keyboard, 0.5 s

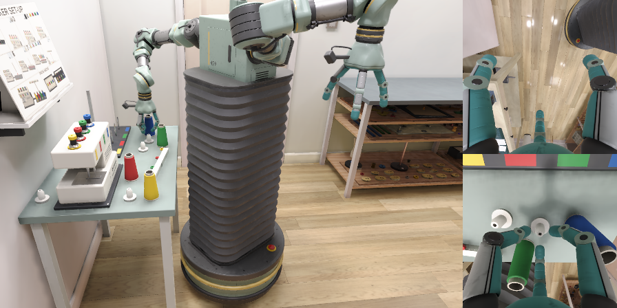R -384 628 1447, -3 100 -1, 38 2 93, 36, tips 0 -26 147, 23 13 146, -22 13 147. L 319 256 790, 0 100 0, -67 0 74, 142, tips 0 82 147, 71 -41 147, -71 -41 147. Base. Camera 698, 2 46 89, 100 -3 0

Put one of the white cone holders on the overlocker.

R> d2 f10 w1
